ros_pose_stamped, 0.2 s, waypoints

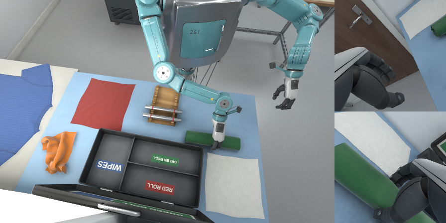R 551 -5 874, 0 0 -100, 94 -33 0, 52, tips 16 14 124, 21 81 125, 4 81 125. L 457 312 992, 0 0 -100, -100 8 0, 34, tips 15 -23 124, 21 -71 126, 4 -71 125. Base. Camera 765 -314 1683, -45 12 -89, 19 98 3
right_pose: {position: {x: 0.5513, y: -0.0048, z: 0.8739}, orientation: {x: 0.817, y: 0.577, z: 0.002, w: 0.001}}
right_gripper: {position: 0.0522}
right_thumb: {thumb_x: 0.0156, thumb_y: 0.0138, thumb_z: 0.1245}
right_index: {index_x: 0.0214, index_y: 0.0807, index_z: 0.1251}
right_middle: {middle_x: 0.0043, middle_y: 0.0815, middle_z: 0.1253}
left_pose: {position: {x: 0.4567, y: 0.3121, z: 0.9924}, orientation: {x: 0.678, y: -0.735, z: 0.002, w: 0.000}}
left_gripper: {position: 0.0336}
left_thumb: {thumb_x: 0.0153, thumb_y: -0.0227, thumb_z: 0.1245}
left_index: {index_x: 0.0209, index_y: -0.0710, index_z: 0.1257}
left_middle: {middle_x: 0.0040, middle_y: -0.0715, middle_z: 0.1252}
base: {forward: 0.0000, left: 0.0000, turn_left: 0.000}

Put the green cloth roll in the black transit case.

right_pose: {position: {x: 0.5513, y: -0.0048, z: 0.8865}, orientation: {x: 0.817, y: 0.577, z: 0.002, w: 0.001}}
right_gripper: {position: 0.0375}
right_thumb: {thumb_x: 0.0185, thumb_y: 0.0512, thumb_z: 0.1136}
right_index: {index_x: 0.0203, index_y: 0.0572, index_z: 0.1202}
right_middle: {middle_x: 0.0043, middle_y: 0.0656, middle_z: 0.1220}
left_pose: {position: {x: 0.4565, y: 0.3121, z: 0.9924}, orientation: {x: 0.678, y: -0.735, z: 0.002, w: 0.000}}
left_thumb: {thumb_x: 0.0154, thumb_y: -0.0223, thumb_z: 0.1245}
left_middle: {middle_x: 0.0044, middle_y: -0.0711, middle_z: 0.1256}
